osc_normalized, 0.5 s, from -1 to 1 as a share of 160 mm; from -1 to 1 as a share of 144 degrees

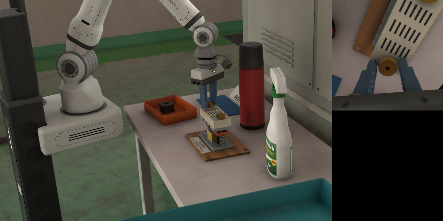R 383 -322 928, -1 0 -100, -94 -33 1, 33. Camera -471 -1783 1553, 40 84 -36, 89 -46 -8

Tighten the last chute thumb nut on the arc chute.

[0.001, 0.000, 0.005, 0.000, 0.000, 0.002, 0.63]
